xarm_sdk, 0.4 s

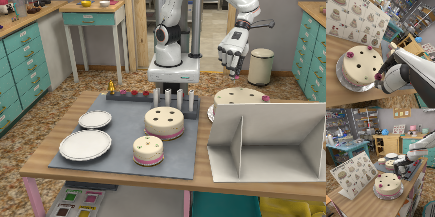R 502 341 154, 0 -1 -100, 89 -46 0, 13, tips 22 44 176, 22 92 178, 9 64 89, -14 61 79, -31 60 72. Base. Camera 1763 181 694, -86 -11 -50, -12 99 -2
arm.set_servo_cartesian([501.6, 340.6, 154.1, 179.8, 0.7, 62.7])
arm.set_gripper_position(79)
arm.move_thumb(21.9, 43.9, 176.5)
arm.move_index(22.0, 91.5, 177.8)
arm.move_middle(9.4, 64.1, 89.1)
arm.move_ring(-14.0, 61.3, 79.5)
arm.move_little(-31.1, 59.8, 72.3)
base.move(0.0, 0.0, 0.0)

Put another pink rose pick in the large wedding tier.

arm.set_servo_cartesian([501.9, 371.5, 145.4, 180.2, 0.1, 62.7])
arm.set_gripper_position(0)
arm.move_thumb(22.6, 52.8, 174.4)
arm.move_index(23.3, 82.3, 175.3)
arm.move_ring(-14.2, 61.6, 79.1)
arm.move_little(-30.3, 59.3, 72.6)
base.move(-0.1, 0.0, 0.0)
